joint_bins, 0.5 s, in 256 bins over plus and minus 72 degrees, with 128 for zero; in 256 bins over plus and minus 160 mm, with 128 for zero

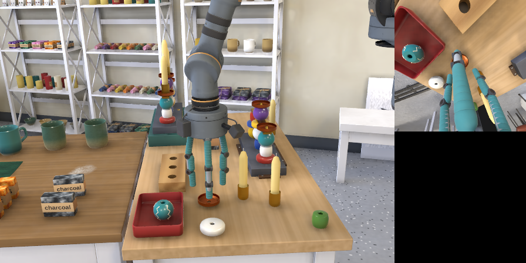R joints -37 1 66 95 -5 23 -21, 498 318 51, -1 0 -100, 77 -64 0, 71. Torso joints 873. Base. Camera -155 914 519, 71 -61 -35, -66 -75 -3

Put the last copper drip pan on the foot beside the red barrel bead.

128 128 138 122 129 124 129 142 128 128 128 128
